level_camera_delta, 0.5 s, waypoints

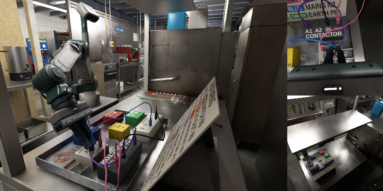R -157 264 403, 54 80 -24, -40 -1 -92, 11. Base. Camera 356, 0 28 96, 100 -1 0

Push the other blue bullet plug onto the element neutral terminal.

R500511500500500500489 B500500500
